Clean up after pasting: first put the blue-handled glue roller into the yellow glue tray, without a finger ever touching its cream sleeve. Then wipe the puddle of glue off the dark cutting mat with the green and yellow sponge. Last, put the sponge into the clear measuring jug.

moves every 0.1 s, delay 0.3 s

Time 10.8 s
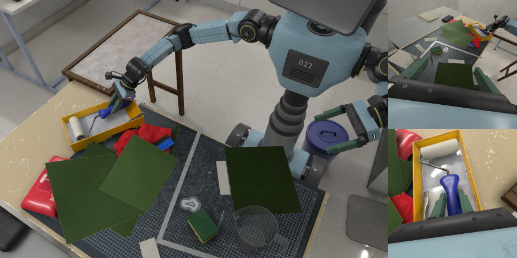C552 R416735464442576470454500589031e492698540 L591666382413549496502511599110e682700378

hold
R500501500500500500518
hold
R500500500
hold
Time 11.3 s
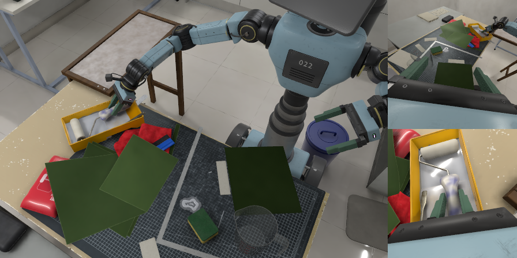C552 R416737464443576470454500589031e492699539 L591666382413549496502511599110e682700378

hold
hold
hold
R500495500
R500489500
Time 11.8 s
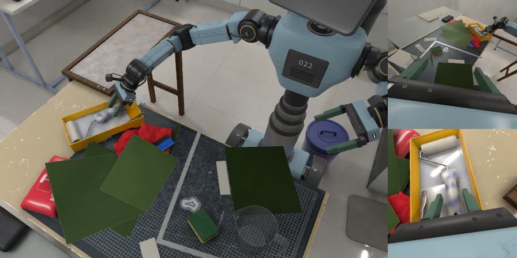C552 R416737464442576470454500589049e492699539 L591666382413549496502511599110e682700378

R501481499
R503475497500499500540
R508473490500496500540
R514474482499494501540
R521480473499491501534
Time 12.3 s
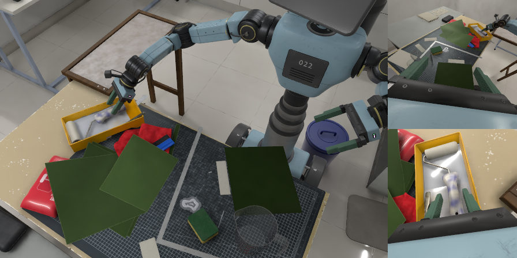C552 R416731463442576470454500589049e492697540 L591666382413549496502511599110e682700378

R527487465499487501500
R531492459499485501500
R534495457498485501500
R534495457498484501500
R534496457498484501500
